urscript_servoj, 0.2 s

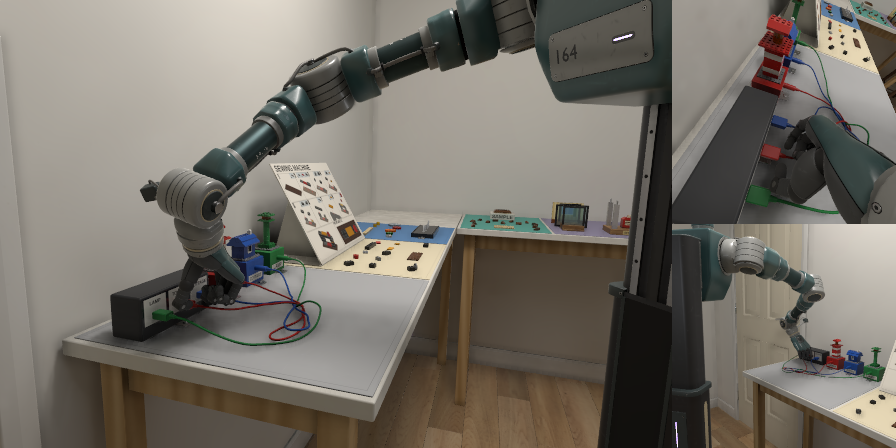R joints 71 34 -109 69 -114 83 6, 563 -291 28, 35 -8 -93, -67 -72 -19, 12, tips 18 28 107, 17 67 108, 6 43 74, -10 40 66, -21 39 59. Torso joints 828. Base. Camera 524 428 281, -27 -95 -15, -96 27 1
servoj([1.2310, 0.5987, -1.8950, 1.2075, -1.9926, 1.4482, 0.1053])
rq_move(222)
set_thumb([0.018, 0.028, 0.107])
set_index([0.017, 0.067, 0.108])
set_middle([0.006, 0.043, 0.074])
set_ring([-0.010, 0.040, 0.066])
set_little([-0.021, 0.039, 0.059])
set_torso([0.828])
set_base([0.000, 0.000, 0.0000])

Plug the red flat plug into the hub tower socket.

servoj([1.2346, 0.6025, -1.8947, 1.2168, -1.9923, 1.4526, 0.1084])
rq_move(223)
set_index([0.017, 0.066, 0.108])
set_middle([0.006, 0.044, 0.074])
